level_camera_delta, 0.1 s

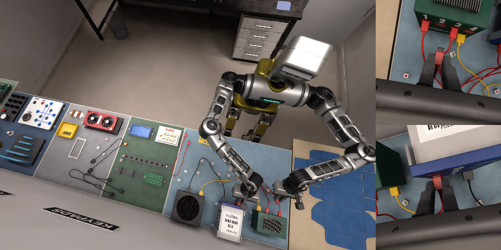R 213 957 -63, -12 90 -43, -97 -1 25, 14. L 398 941 -50, -11 90 -43, -97 0 25, 14. Base. Camera 1935, -5 94 34, 100 5 0

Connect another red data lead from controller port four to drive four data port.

R496500487497500500487 L500501499500500500486 B500500500
